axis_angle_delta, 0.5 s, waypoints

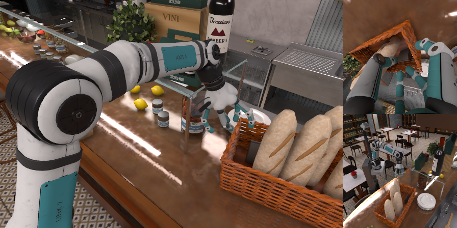R 436 -459 285, -6 -44 -90, 94 -33 10, 28, tips 0 -22 147, 62 -20 147, 13 18 146, -13 18 147, -62 -20 147. Camera -132 -222 747, 80 -6 -60, -6 -100 2

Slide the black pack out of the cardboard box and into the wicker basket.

position: -1.6 1.0 0.4; rotation: 0.22 -0.36 -0.90 1.1; gripper: 2.9; index: 0.1 0.0 0.0; middle: 0.0 0.0 0.0; ring: 0.0 0.0 0.0; little: -0.1 0.0 0.0
